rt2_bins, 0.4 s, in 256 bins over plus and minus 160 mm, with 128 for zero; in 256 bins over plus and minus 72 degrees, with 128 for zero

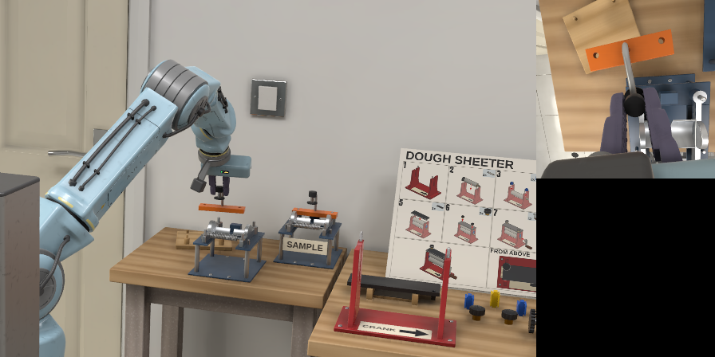R 740 -121 158, 47 6 -88, 12 -99 0, 16. Camera -1117 -629 604, 96 20 -21, 22 -97 6

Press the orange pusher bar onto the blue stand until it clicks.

0 81 99 135 128 128 117 255
